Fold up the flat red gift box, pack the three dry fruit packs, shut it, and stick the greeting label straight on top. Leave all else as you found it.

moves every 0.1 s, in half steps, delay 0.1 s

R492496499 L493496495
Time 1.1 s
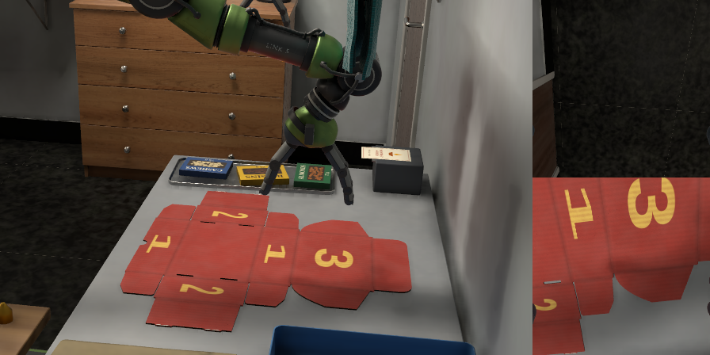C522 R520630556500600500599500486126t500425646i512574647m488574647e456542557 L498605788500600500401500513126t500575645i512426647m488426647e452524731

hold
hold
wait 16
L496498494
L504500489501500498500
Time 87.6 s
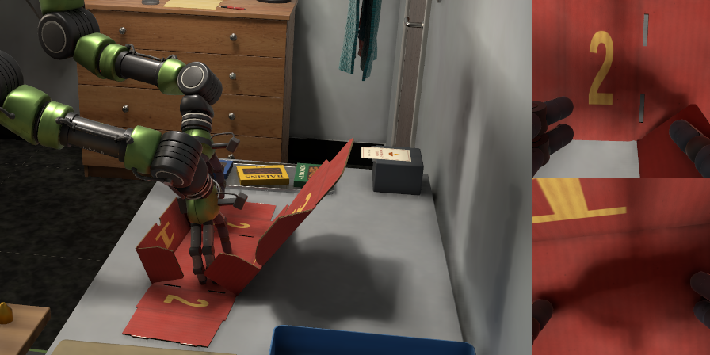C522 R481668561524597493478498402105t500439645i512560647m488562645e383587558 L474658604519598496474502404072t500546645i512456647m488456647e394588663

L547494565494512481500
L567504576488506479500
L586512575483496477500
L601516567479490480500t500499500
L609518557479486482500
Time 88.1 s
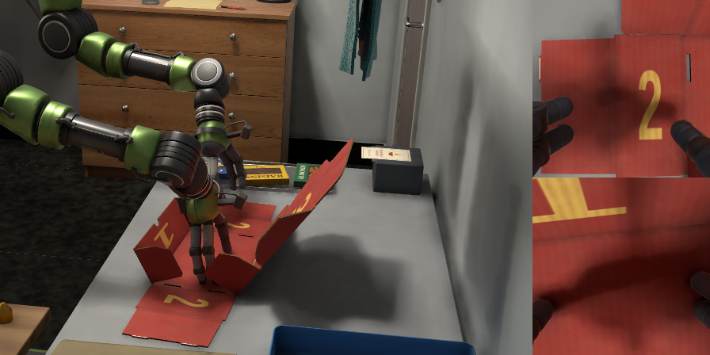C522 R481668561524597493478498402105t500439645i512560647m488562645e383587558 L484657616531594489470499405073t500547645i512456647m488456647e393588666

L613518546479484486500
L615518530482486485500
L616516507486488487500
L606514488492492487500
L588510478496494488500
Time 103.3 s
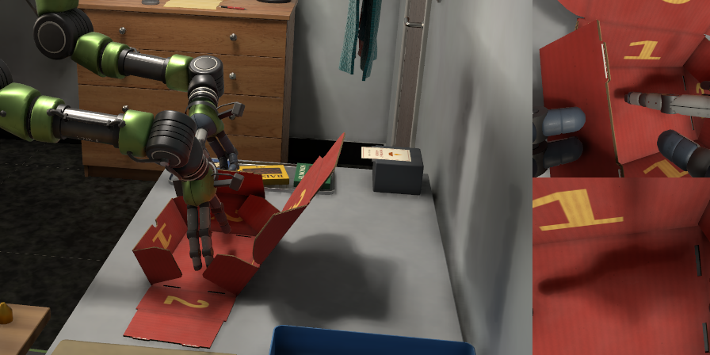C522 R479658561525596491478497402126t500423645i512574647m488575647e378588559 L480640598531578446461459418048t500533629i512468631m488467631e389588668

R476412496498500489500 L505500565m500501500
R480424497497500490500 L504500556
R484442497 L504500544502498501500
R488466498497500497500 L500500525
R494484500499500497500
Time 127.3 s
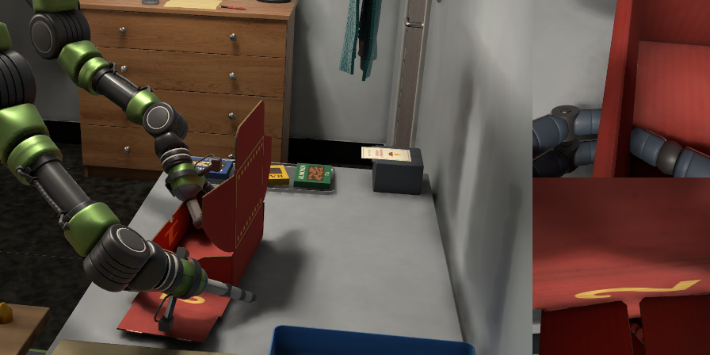C522 R471668531510564576401497516126t500397627i512602629m488602629e393582538 L480668596558581492481504402008t500512629i512487632m488487632e387588665

R489480435
R493486459
R496490482
hold
hold
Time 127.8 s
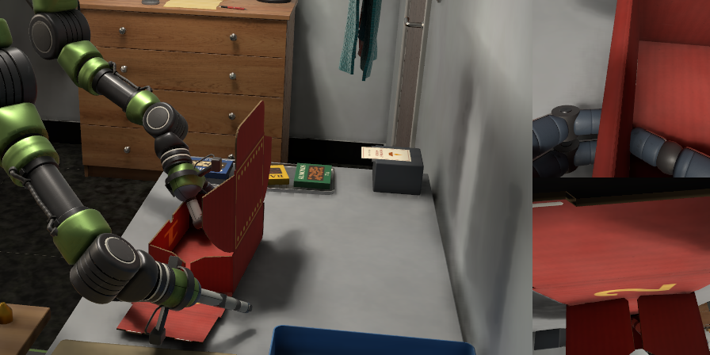C522 R470665520510564576401497516126t500397627i512602629m488602629e397578530 L480668596558581492481504402008t500512629i512487632m488487632e387588665

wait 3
Rt500501501i500499501m500499501
Rt500507506i500493506m500493506
Rt500517513i500483512m500483512
Rt500524516i500476515m500476515
Rt500522513i500478513m500478513
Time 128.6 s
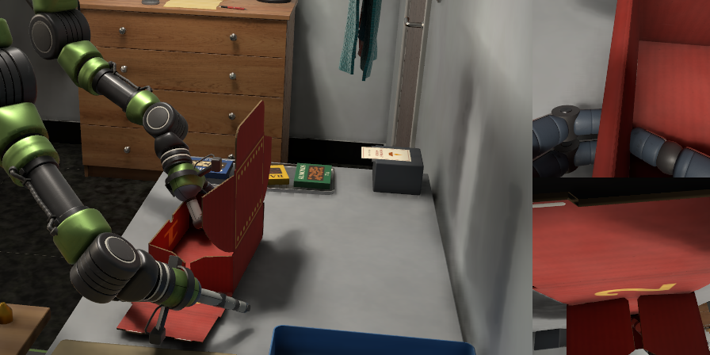C522 R470665520510564576401497516126t500403632i512596634m488596634e397578530 L480668596558581492481504402008t500512629i512487632m488487632e387588665

hold
hold
hold
hold
R486482510491500501500t500509500i500492500m500492500 L499498508
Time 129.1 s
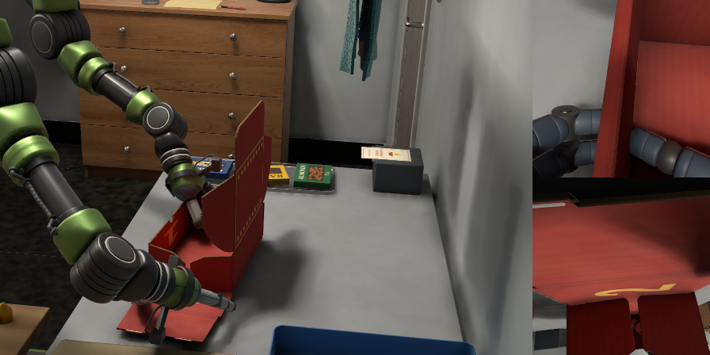C522 R470665520510564576401497516126t500424645i512575646m488574647e397578530 L480668596558581492481504402008t500512629i512487632m488487632e387588665

R471464515484500503500t500513500i500487500m500488500 L497498516
R455444527475500504500t500512500m500489500 L495498526
R444428531471502505500t500512500i500490500m500490500 L493496532
R439420536466502505500t500512500i500489500m500489500 L494498534
R437414540465500505500t500512500i500489500m500489500 L496496535i500515491m500513494
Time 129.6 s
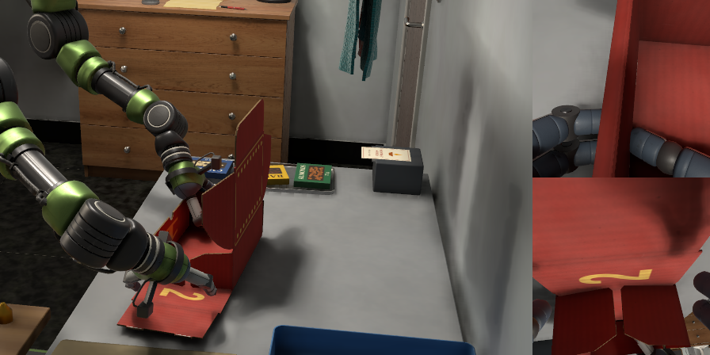C522 R464657523509573567401497516105t500439645i512561647m488561647e383586545 L480668599558581492481504402008t500512629i512487632m488487632e385588667

R443420542463494504500t500512500i500489500m500489500 L495500532
R464440542466484499500t500511496i500489498m500489499 L496500524
R487464542472472495500t500505500i500490496m500490496
R507482541475464491500t500504496i500495498m500496499
R516490539478460490500t500503499i500498500m500499501 L499498502
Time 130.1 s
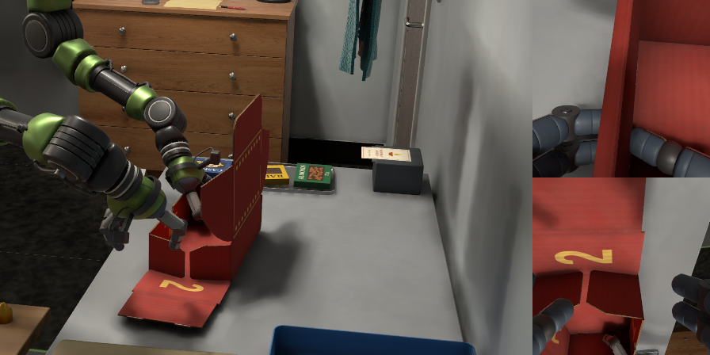C522 R454643531505589546401500510071t500456644i512544645m488544646e366589561 L479668605558581492481504402008t500512629i512487632m488487632e383589669

R518490540479460488500t500508498i500496500m500497502
R518490540481460489500t500501500i500499500m500499500
R517488542481460489500t500504500i500496500m500495499
R517488542481458487500t500507499i500494499m500493498
R519488543479458486500t500510499i500492499m500492499
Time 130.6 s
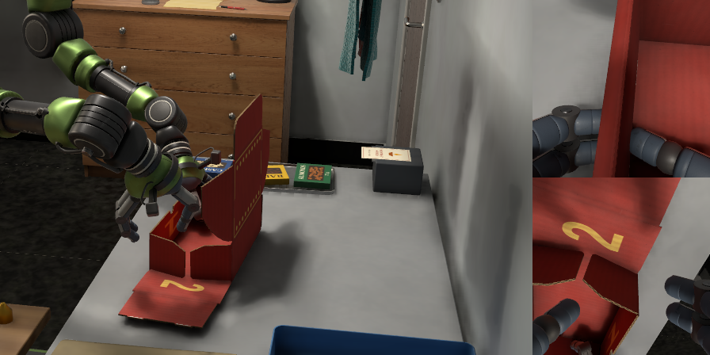C522 R457641539500595532402507479063t500460642i512540644m488541646e365589561 L479668605558581492481504402008t500512629i512487632m488487632e383589669

R518488545480460485500t500495499i500503498m500503498
R518486546482460485500t500492500m500505498
R518486546482460485500i500506499
R518484546483460483500
R517484548483460483500
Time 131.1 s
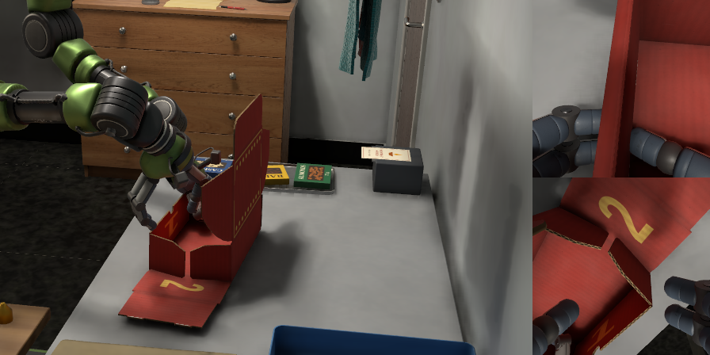C522 R462639548503598517415511449064t500459642i512540643m488540643e365589561 L479668605558581492481504402008t500512629i512487632m488487632e383589669

R516484552484460484500
R519488560486464485500
R527496575489472488500
R538506592494482494500
R545516607497490497500
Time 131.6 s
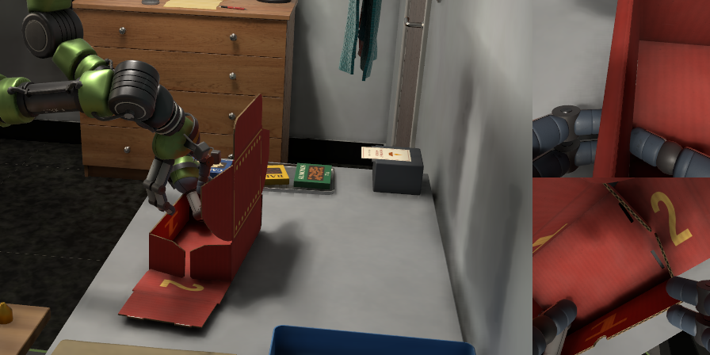C522 R467636560511599507434513426065t500458642i512541643m488541643e364589561 L479668605558581492481504402008t500512629i512487632m488487632e383589669

R552522618
R553528620
R551528615
R541528595
R529524567
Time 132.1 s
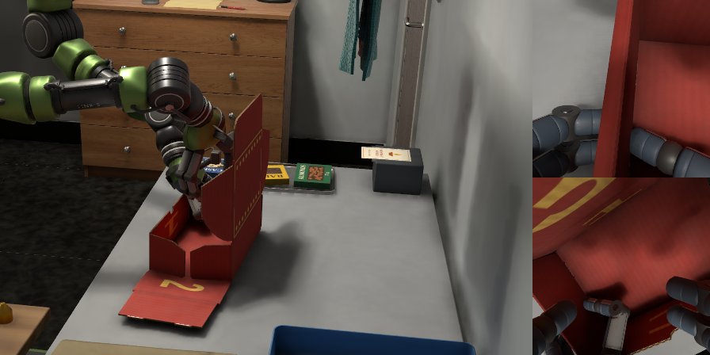C522 R478641585511599506437512423065t500458642i512541643m488541643e374588561 L479668605558581492481504402008t500512629i512487632m488487632e383589669

R517516538
hold
hold
hold
hold
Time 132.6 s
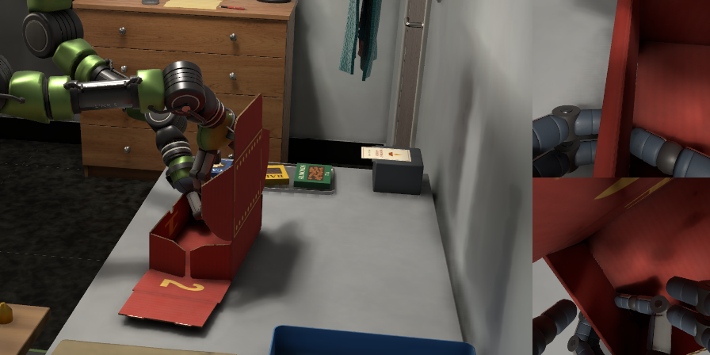C522 R482645594512599506437512423065t500458642i512541643m488541643e379588563 L479668605558581492481504402008t500512629i512487632m488487632e382589669

hold
R499504504 Lt500487492m500511495
R498512506500498500500 Lt500488493i500513492m500510495
R499522508500494500500 Lt500489494m500509496
R499528508 Lt500490495i500512493
R498528506 Li500511493m500508496
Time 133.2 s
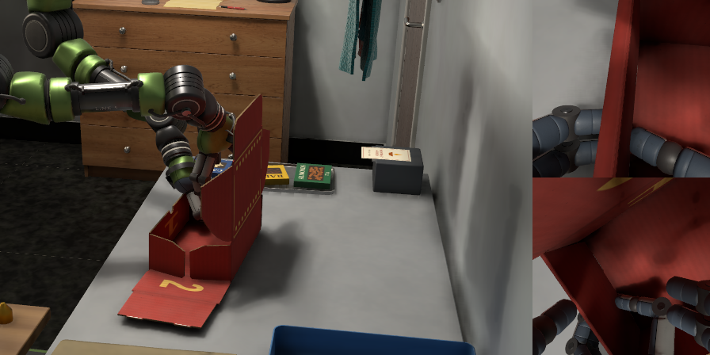C522 R482646595512599507438512422065t500458642i512541643m488541643e379588563 L479668605558581492481504402008t500512630i512487632m488487632e382589669

R497522501500498500500 L498500499t500491495
R498518499
R497518497 L498500499m500508497
R498518495
R496522494 L500498500
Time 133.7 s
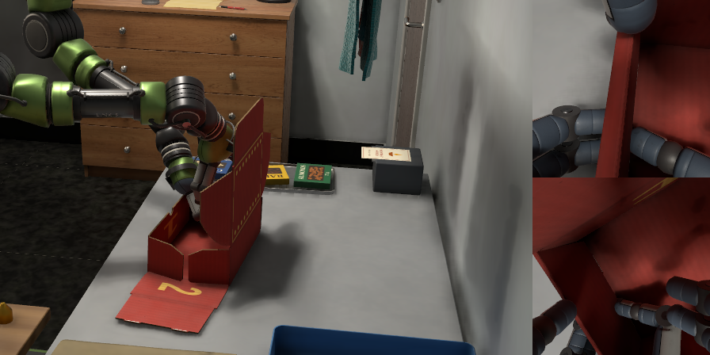C522 R482651595512599507440513421066t500458641i512541643m488541643e380588563 L479669605558581492481504402008t500512630i512487632m488487633e383589669

R496526494
R496530492 L500500500i500510494m500508496
R497530490
R497532490
R496530492t500502502
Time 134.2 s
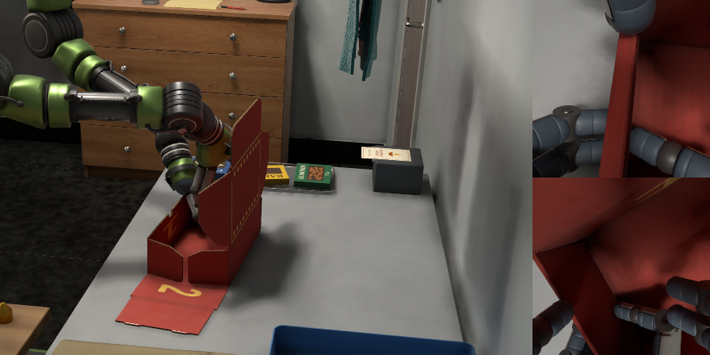C522 R482653595514599509441516421068t500456640i512541643m488541643e380588563 L479669605558581492481504402007t500512630i512488632m488487633e383588669

Rt500503502
Rt500506502
Rt500508502 L498498499
Rt500509502
Rt500511502
Rt500512502
R494524492t500512501
R493526491t500513501
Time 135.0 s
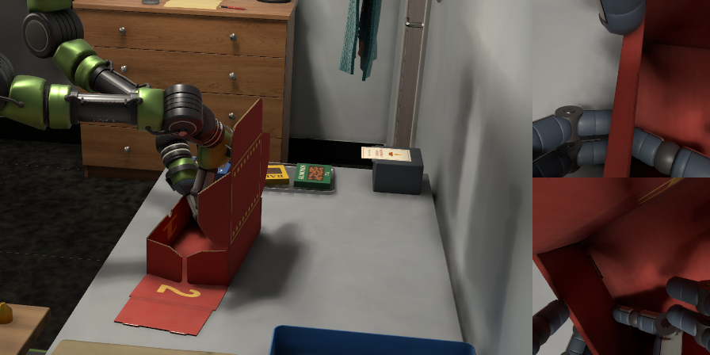C522 R482654595514598510441516421070t500453642i512541643m488541643e380588563 L479669605558581492481504402004t500510629i512489631m488488632e383589669

R493530489t500513501
R492536487t500514500
R492540487t500515500 L498500499
R490542486
R491542484t500516500
Rt500517500
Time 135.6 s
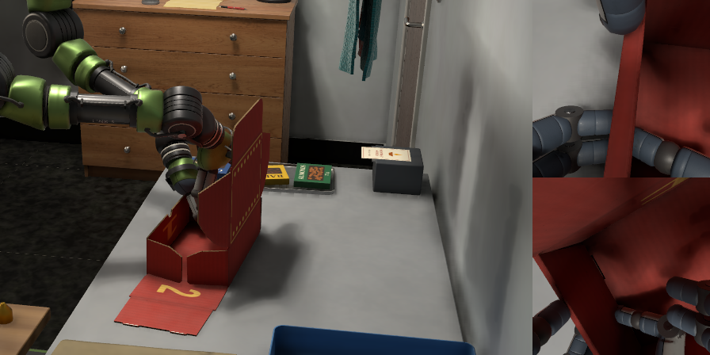C522 R483654595516598511441518421070t500454641i512541643m488541643e380588563 L479669605559581492481504402004t500510629i512489631m488489632e383588669

R495522490t500517500
Rt500515499 L499500504i500504498m500507496
hold
R494506494497500503500
hold
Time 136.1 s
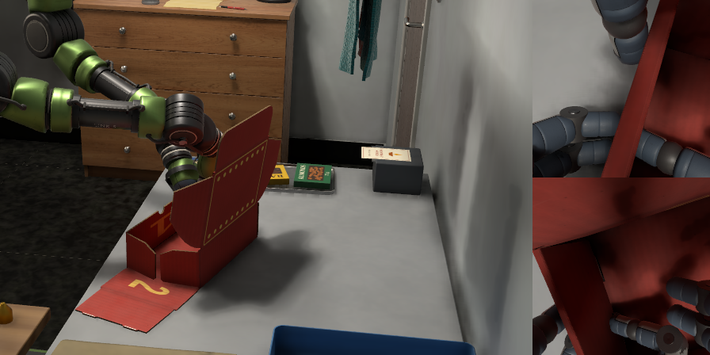C522 R482658594513599508440514421065t500458643i512541643m488541643e381588563 L479669604558581492481504402004t500512629i512492630m488489632e383589669

Rt500513498
R494508494 Lt500492496i500503498m500506496
R492510493 Lt500493497i500502499m500505497
R493516491t500512498 Li500501499
R491520488 Lt500494498
R491524488t500512498 L501502504i500501500
R491522488t500512498 Lt500494497
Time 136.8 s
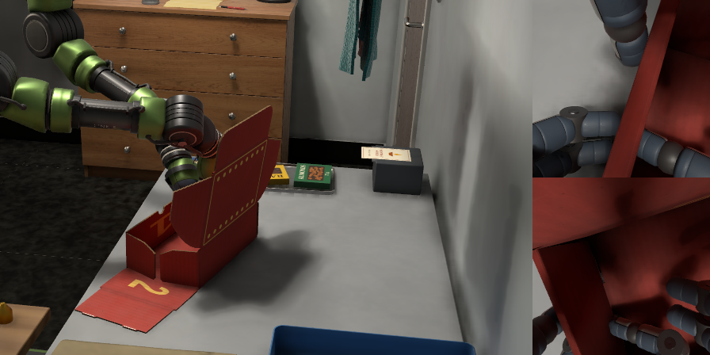C522 R482659594514599507440514421065t500458642i512541643m488541643e381587563 L479669604558581492481504402005t500513630i512492630m488489632e383589669

R493520489
Li500501500
Rt500513498
Li500499500m500504497
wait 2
R493504495 Lt500490495i500504497m500505497
R494498500 Lt500486492i500508495m500508496
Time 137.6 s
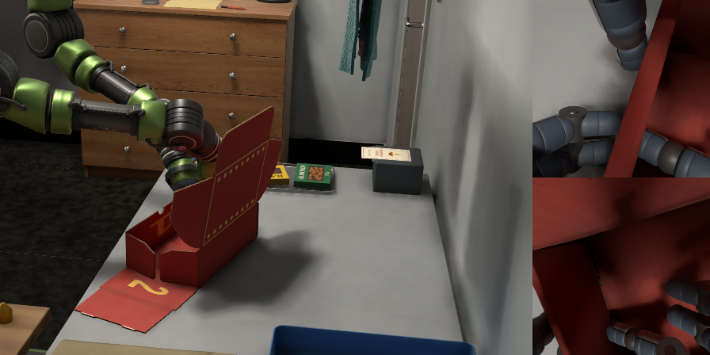C522 R482661593514599507440514421066t500458641i512541643m488541643e381587563 L479669604558581492481504402006t500513630i512491630m488489632e383589669

R495490507 Lt500483490i500510494m500510495
R497480514 Lt500484490
R498468518 Lt500485491i500510494
R497460520t500509499 L498502506t500486492i500510493
R498454516t500506499 Li500511492
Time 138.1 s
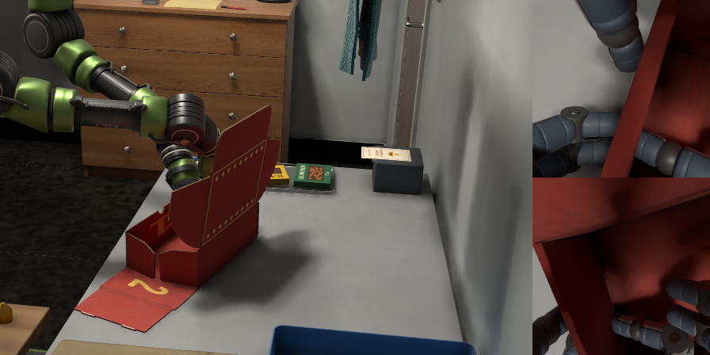C522 R482658595512599507440513421060t500464641i512541643m488541643e381587563 L479669604558581492481504402003t500511629i512492629m488489632e383589669

R499450510t500502500
R497450501t500499500
R494454492t500493501 Li500512491m500510496
R495464485t500491501 Lt500487493i500513490
R495476483t500492501
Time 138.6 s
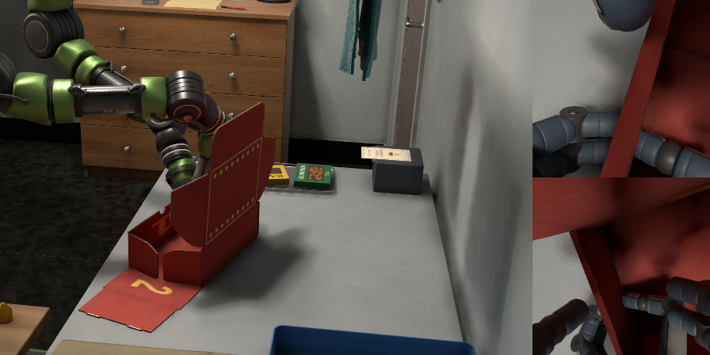C522 R482649597512599507440513421058t500466641i512541643m488541643e380588563 L479669605558581492481504402003t500511629i512492629m488489632e383589669

R496488488 Li500513489m500509497
hold
Lt500487494i500514488
hold
Lt500488494i500514487m500508497
hold
Li500515486
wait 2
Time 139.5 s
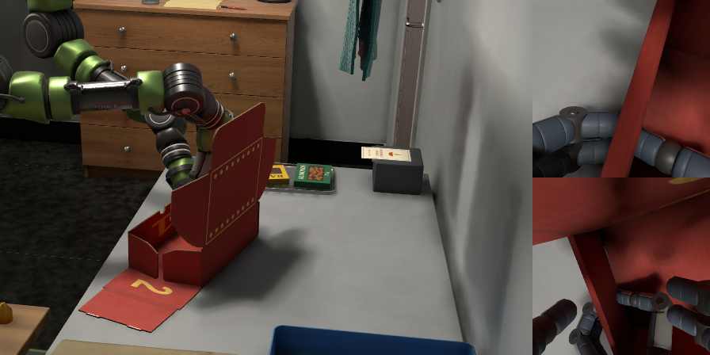C522 R481646595512599507440512421065t500458642i512541643m488541643e379588563 L479669605558581492481504402004t500511630i512492629m488489633e383589669

R498500499
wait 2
L499500502500496500500
R498500499 L499500502500494500500
R500502500500502500500 L501502503500490500500
R501502498 L501502503500486500500
R501502498500504500500 L501502504500484500500
R503502497 L501502504500482500500
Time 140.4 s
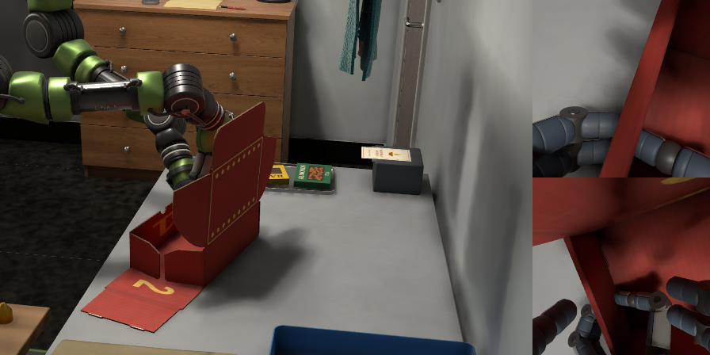C522 R481646595512599506439512422065t500458642i512541643m488541643e379588563 L479669605558581495486504401004t500511630i512492629m488488633e383589669

R503502499500504500500 L501502504500482500500t500489495m500508498
R503502499 L501502503501484498500
L501500503499486497500
R501500498502502501500 L501500503499488497500
hold
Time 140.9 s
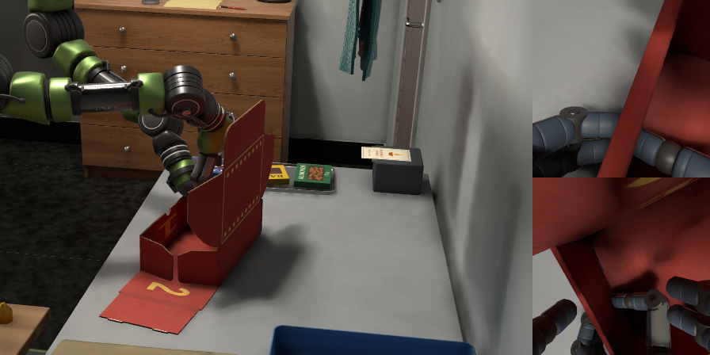C522 R482647594512599506438512423065t500458642i512541643m488541643e379588563 L480669606558581501496504400004t500511630i512492628m488488634e383589669

hold
hold
hold
R498504499498504499500 Lt500490496i500513488m500508497
R500512500498506499500 Lt500491497i500512490m500507497
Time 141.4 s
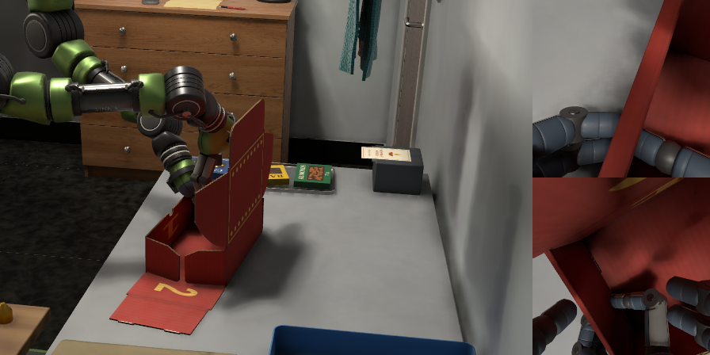C522 R482647594512599507437513424065t500458642i512541643m488541643e379588563 L480669606558581503500503400004t500511630i512492629m488488634e383589669

R500518500500508500500 Lt500492497i500511491m500506497
R500522500500506500500 L498502499i500510492
R499520497500504500500 Lt500493497
R497518497 Li500509493
R497516497
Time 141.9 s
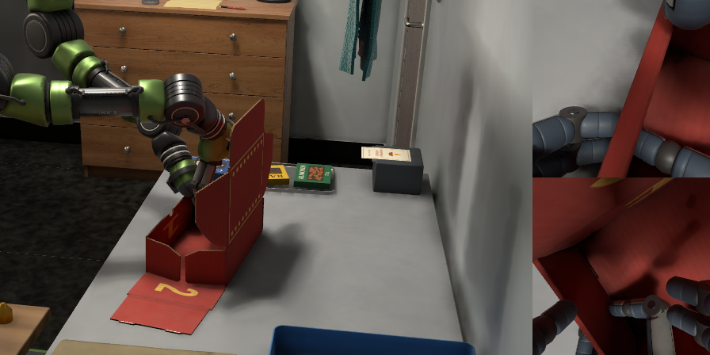C522 R483651594512599506433512426065t500458642i512541643m488541643e379588563 L480669606559581503500503400004t500511630i512492629m488488633e383589669

R497516497
R497518497
R497518497
R497518497 Lt500494497
Li500509494m500506498
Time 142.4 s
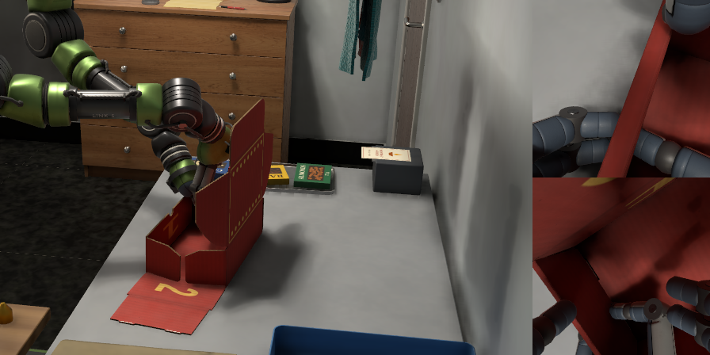C522 R483652594514599507434515426066t500458641i512541643m488541643e379588563 L480669606559581503500503400004t500511630i512492629m488488633e383588668

Rt500499501
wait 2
R497518497 L500504500
R497520497t500499502
R496524494
R496526494
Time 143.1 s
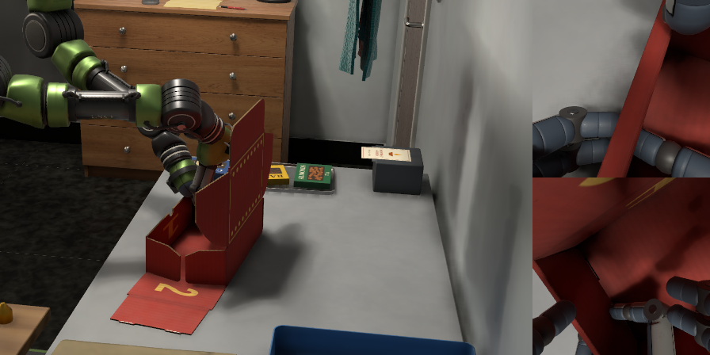C522 R483652594515599508434515426066t500458641i512541643m488541643e379588563 L480669606559581503500503400004t500511630i512492629m488488634e384589668

R496530494
R498534495t500500502 L498504499
R498534495
R496534494 L500504500
hold
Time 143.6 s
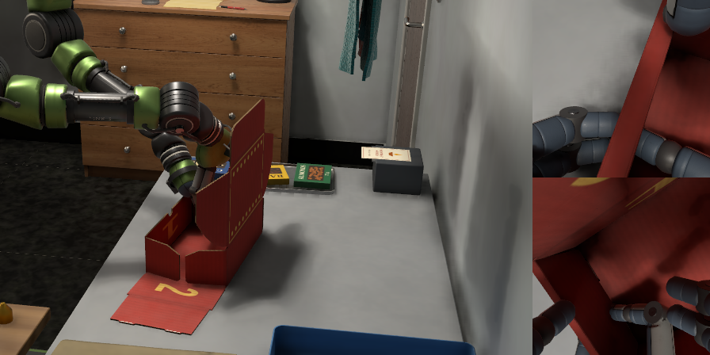C522 R483652593516598509434517426066t500457641i512541643m488541643e378588562 L480669606559581503500503400005t500512631i512492629m488488634e384588668

hold
hold
L503502499500500500500
Rt500501503
hold
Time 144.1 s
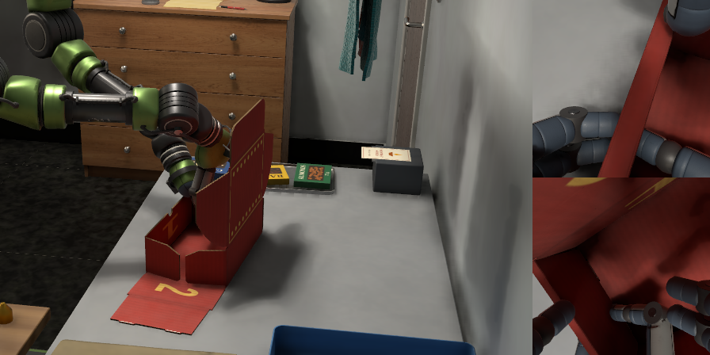C522 R482653593516598509435518427067t500457641i512541643m488541643e378588562 L480669606559581503500503400005t500512631i512492629m488488634e384589668

hold
Rt500502502 L503502499500500500500
Rt500502502
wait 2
R497528497t500503502 L500502500t500495498i500506496m500504499
R498520499 L500504500500498500500t500499500i500502499m500501500
R497508503 Lt500501500i500499500m500499500
R496496505 L500502500t500502500i500498500m500498500
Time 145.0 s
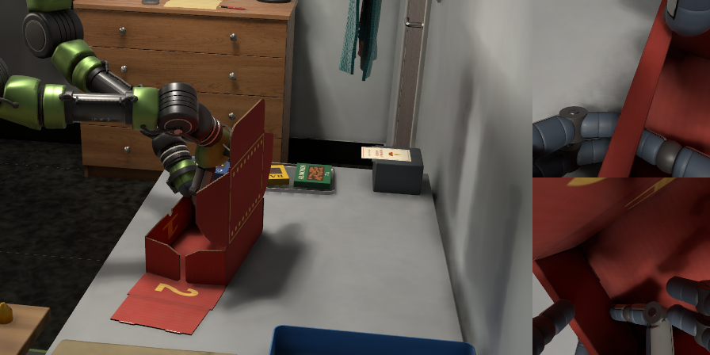C522 R482652593516598509434518427067t500457642i512541643m488541643e378588562 L480669606558581503500503400005t500512631i512492629m488488634e384589668

R495484502 L499496502t500504500i500497500m500497500
R491470497 L497488501t500505500i500496500m500495499
R480450472t500501499 L494466500502504501500t500513499i500487501m500487497
R469440444t500499498 L490442499501510504500t500520498i500480502m500479496
R460448416 L487426495499522510500t500524510i500473513m500476509
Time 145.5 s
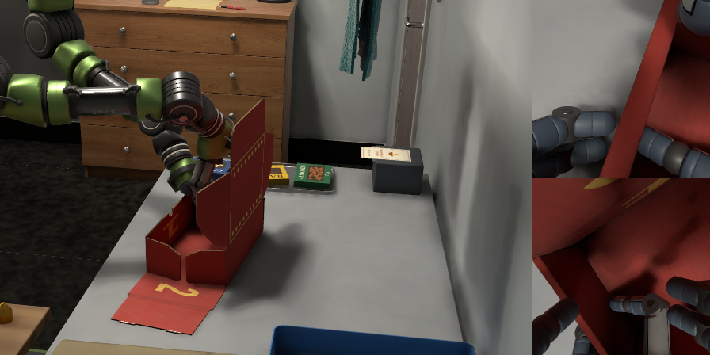C522 R482648592512599506434513426064t500460643i512541643m488541643e377588562 L480668606558581503500503400018t500519631i512486629m488482633e382589669

R457464400t500498499 L486424493498530516500t500525515i500473516m500480514
R459476394499500497500 L488428487498536518500
R462484398497498490500 L487434483499534521500i500489506m500494506
R463492413495496479500 L488448473502524520500t500502502m500495503
R463498430492494468500 L490460463504512518500
